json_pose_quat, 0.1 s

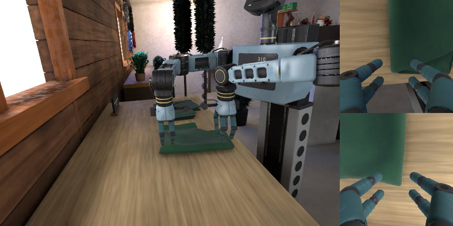R 540 -32 78, -5 -10 -99, 42 90 -11, 47, tips 19 -32 131, 19 31 131, -19 32 131, -19 -32 131. L 344 61 79, -4 -9 -99, -42 -90 10, 48, tips 18 32 131, 19 -32 131, -19 -32 131, -19 31 131. Base. Camera 867 626 412, -44 -84 -31, -87 48 -6
{"right": {"position": [0.540, -0.032, 0.078], "rotation": [0.012, -0.214, -0.975, 0.052], "gripper": 0.047, "thumb": [0.019, -0.032, 0.131], "index": [0.019, 0.031, 0.131], "middle": [-0.019, 0.032, 0.131], "ring": [-0.019, -0.032, 0.131]}, "left": {"position": [0.344, 0.061, 0.079], "rotation": [0.049, 0.975, -0.215, -0.009], "gripper": 0.048, "thumb": [0.018, 0.032, 0.131], "index": [0.019, -0.032, 0.131], "middle": [-0.019, -0.032, 0.131], "ring": [-0.019, 0.031, 0.131]}, "base": [0.000, 0.000, 0.000]}

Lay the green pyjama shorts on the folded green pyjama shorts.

{"right": {"position": [0.540, -0.032, 0.058], "gripper": 0.048, "index": [0.019, 0.032, 0.131], "middle": [-0.019, 0.032, 0.130]}, "left": {"position": [0.344, 0.061, 0.059], "ring": [-0.019, 0.032, 0.132]}}
